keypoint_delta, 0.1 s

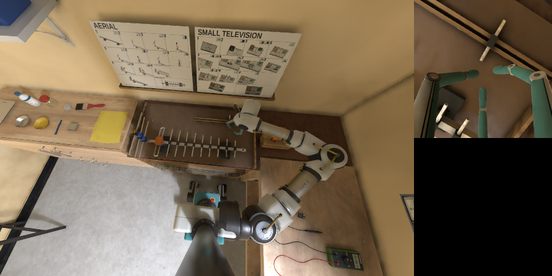R 175 862 406, -11 99 13, 99 12 -8, 36, tips 0 -15 199, 25 14 199, -25 14 199. Base. Camera 935, 0 93 36, 100 1 0

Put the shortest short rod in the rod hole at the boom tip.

R478515532534508502526495500t500501499i500500500m500500500 B500500500
